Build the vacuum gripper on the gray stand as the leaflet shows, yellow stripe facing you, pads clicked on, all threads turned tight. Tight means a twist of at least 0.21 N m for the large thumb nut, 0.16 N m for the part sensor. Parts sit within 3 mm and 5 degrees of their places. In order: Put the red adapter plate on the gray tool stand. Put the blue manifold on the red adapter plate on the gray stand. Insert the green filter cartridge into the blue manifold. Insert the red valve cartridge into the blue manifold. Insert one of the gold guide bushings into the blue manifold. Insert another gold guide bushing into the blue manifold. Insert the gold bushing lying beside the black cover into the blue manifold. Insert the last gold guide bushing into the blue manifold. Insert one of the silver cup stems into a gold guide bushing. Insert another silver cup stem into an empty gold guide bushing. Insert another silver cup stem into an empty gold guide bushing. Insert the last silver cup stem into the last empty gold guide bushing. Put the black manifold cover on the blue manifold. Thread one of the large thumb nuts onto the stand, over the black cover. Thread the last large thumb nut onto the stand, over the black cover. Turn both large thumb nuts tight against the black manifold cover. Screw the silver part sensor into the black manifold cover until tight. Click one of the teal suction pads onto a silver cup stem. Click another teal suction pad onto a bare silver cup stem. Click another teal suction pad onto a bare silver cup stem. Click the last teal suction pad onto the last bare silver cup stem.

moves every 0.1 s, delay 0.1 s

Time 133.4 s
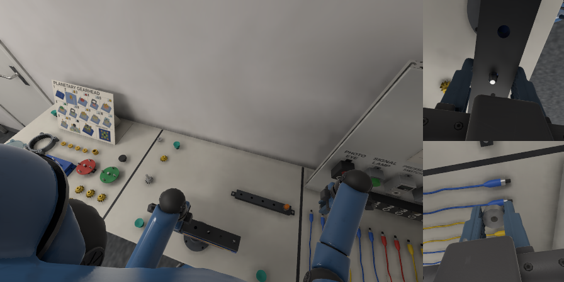C552 R610693316500600500530500595027e568649250 L470696302501600500468500405050e438647229

L500505499
L500507499
L500499500500500499500
hold
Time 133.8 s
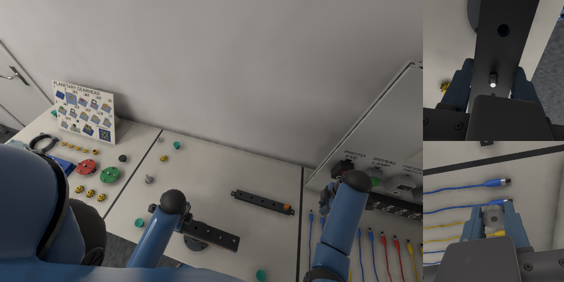C552 R610693316500600500530500595027e568649250 L470697302500600501468501405050e437648230

hold
hold
hold
hold
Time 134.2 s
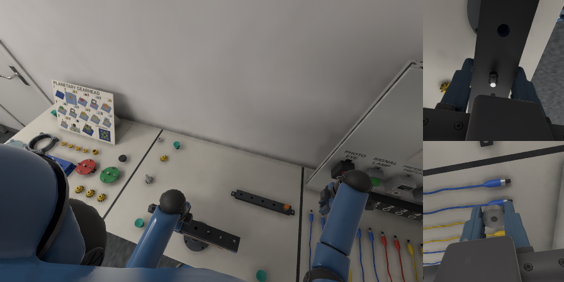C552 R610693316500600500530500595027e568649250 L470696302501600501468501405050e437647229

L500493500499500499500
L500488499
L500486499
L500486499
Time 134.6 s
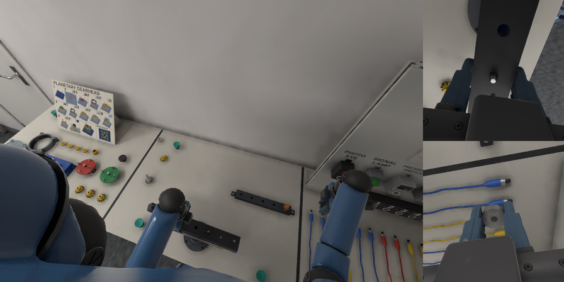C552 R610693316500600500530500595027e568649249 L470693302501600500468500405050e438648229

L500486500
L500487500
L501487500
L501488500
